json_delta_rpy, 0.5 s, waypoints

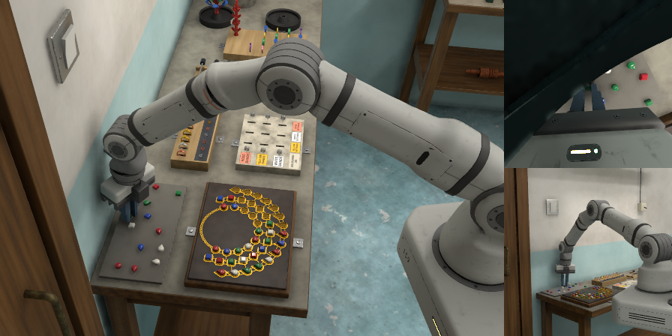R 697 -291 24, 9 -2 -100, -71 -70 -5, 12. Base. Camera 597 565 995, -14 -70 -70, -99 16 3

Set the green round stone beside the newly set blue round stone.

{"arm": {"position": {"x": -8.3, "y": 0.9, "z": 20.8}, "rotation": {"roll": 0.0, "pitch": 0.1, "yaw": 1.0}, "grip": 0.00}, "base": {"forward": 0.1, "left": 0.0, "turn_left": 0.0}}
